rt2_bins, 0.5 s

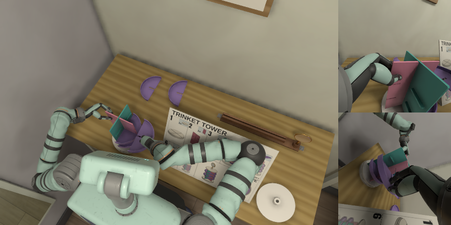R 302 103 190, 34 15 -93, 13 97 20, 0, tips 13 35 104, 23 42 104, 5 45 105. L 330 320 192, 13 -81 -56, -99 -11 -8, 0, tips 14 -32 104, 21 -43 106, 5 -43 106. Base. Camera 30 -207 1222, 37 26 -89, 47 -88 -6

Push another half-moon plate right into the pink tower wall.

0 132 141 126 147 123 110 255 128 128 128 128 128 128 128 128 128 128 128 128 128 128 128 254 127 128 129 128 128 128 128 128 128 128 128 128
